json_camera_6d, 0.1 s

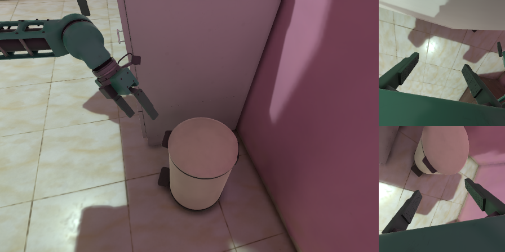R -141 -37 649, 44 69 58, 74 8 -66, 104. L -315 -375 674, -5 62 79, 26 77 -59, 104. Camera 1009, 5 -62 -78
{"right": {"position": [-0.141, -0.037, 0.649], "rotation": [0.503, -0.721, 0.477, 0.744, 0.079, -0.664], "gripper": 0.104}, "left": {"position": [-0.315, -0.375, 0.674], "rotation": [0.964, -0.174, 0.203, 0.262, 0.768, -0.585], "gripper": 0.104}}

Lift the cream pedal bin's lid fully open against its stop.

{"right": {"position": [-0.121, -0.019, 0.687], "rotation": [0.361, -0.763, 0.536, 0.761, -0.091, -0.643], "gripper": 0.104}, "left": {"position": [-0.315, -0.375, 0.674], "rotation": [0.964, -0.173, 0.203, 0.262, 0.767, -0.585], "gripper": 0.104}}
